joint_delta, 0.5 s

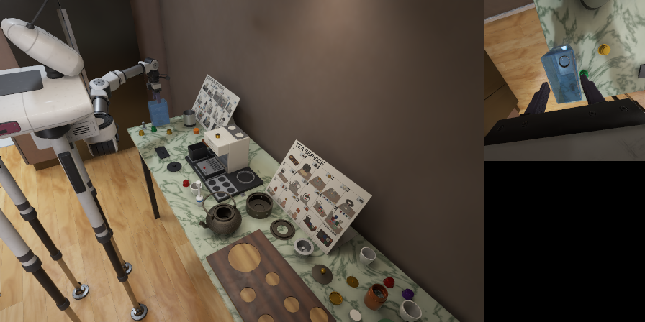R joints -82 104 95 60 75 93 24, 638 515 177, 0 1 -100, -2 -100 -1, 59. Torso joints 668. Base. Camera 193 -1096 964, 45 64 -62, 84 -54 4

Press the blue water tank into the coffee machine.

R494475513519515472491515 B500500500
